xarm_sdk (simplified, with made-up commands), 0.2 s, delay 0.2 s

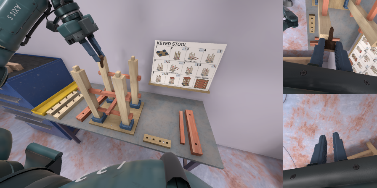R 199 -430 350, 0 0 -100, 97 -23 0, 14. L 434 281 501, 16 -30 -94, 98 -4 18, 21. Base. Head 15 41. Camera 111 21 630, 73 20 -65, 26 -97 0
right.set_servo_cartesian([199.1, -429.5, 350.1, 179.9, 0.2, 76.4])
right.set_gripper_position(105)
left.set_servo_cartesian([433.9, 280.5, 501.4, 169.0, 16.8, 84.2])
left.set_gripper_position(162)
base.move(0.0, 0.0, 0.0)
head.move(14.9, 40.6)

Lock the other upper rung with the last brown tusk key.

right.set_servo_cartesian([198.9, -428.9, 350.6, 179.9, 0.3, 76.4])
left.set_servo_cartesian([434.1, 281.2, 501.3, 169.0, 16.8, 84.2])
left.set_gripper_position(4)
base.move(21.2, 50.4, 0.0)
